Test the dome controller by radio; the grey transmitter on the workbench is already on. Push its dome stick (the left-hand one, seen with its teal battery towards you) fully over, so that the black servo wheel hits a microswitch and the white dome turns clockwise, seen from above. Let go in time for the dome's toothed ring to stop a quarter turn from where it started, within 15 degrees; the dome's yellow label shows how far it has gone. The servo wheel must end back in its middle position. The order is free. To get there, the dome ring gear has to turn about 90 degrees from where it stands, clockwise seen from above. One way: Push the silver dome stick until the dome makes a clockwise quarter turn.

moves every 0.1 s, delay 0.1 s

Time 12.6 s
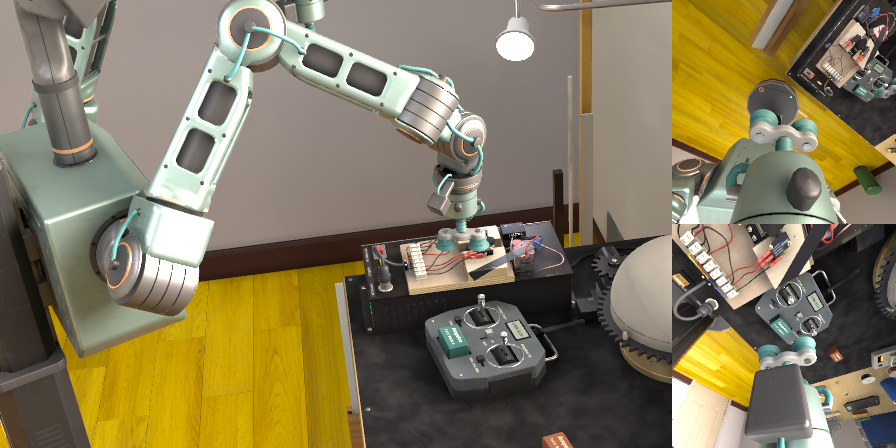C531 R521730608500600500599500484040e454640615 L470672671501600499546499411040e392625679

hold
hold
hold
hold
hold
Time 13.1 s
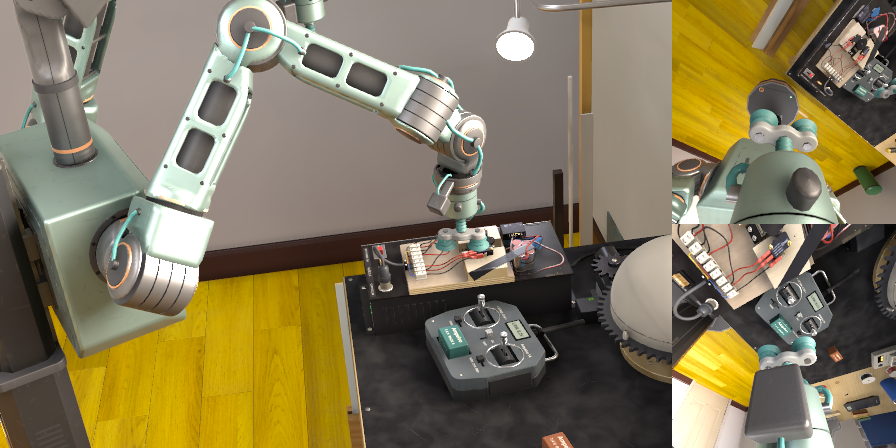C531 R521730608500600500599500484040e454640615 L470672671501600499546499411040e392625679

done
